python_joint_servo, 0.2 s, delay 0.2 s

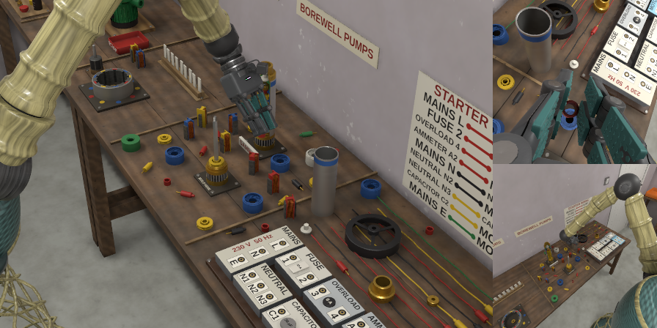R joints 145 11 11 111 -66 -62 140, 697 -345 243, 1 -62 -79, -100 -1 0, 18. Torso joints 639. Base. Camera -386 -1409 1248, 56 58 -59, 72 -70 -1
arm.servo_j([2.526, 0.197, 0.194, 1.941, -1.154, -1.082, 2.446])
arm.gripper.move(0.018)
torso.move(0.639)
base.move(0.000, 0.000, 0.000)

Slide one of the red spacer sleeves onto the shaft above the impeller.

arm.servo_j([2.550, 0.111, 0.316, 1.942, -1.038, -1.156, 2.487])
arm.gripper.move(0.000)
